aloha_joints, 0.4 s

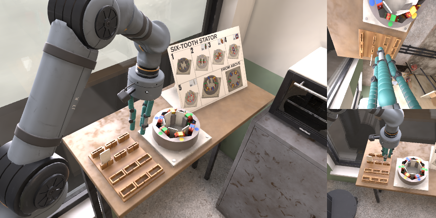R joints 12 -12 33 96 -16 70 -58, 562 -16 154, -14 5 -99, 60 -79 -12, 27. Torso joints 916. Base. Camera 125 -336 727, 65 35 -67, 52 -85 6
[0.205, -0.212, 0.577, 1.672, -0.280, 1.213, -1.016, 0.21, 0.916, 0.000, 0.000, 0.000]

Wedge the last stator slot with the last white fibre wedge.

[0.159, -0.183, 0.525, 1.781, -0.248, 1.190, -0.702, 0.21, 0.916, 0.000, 0.000, 0.000]
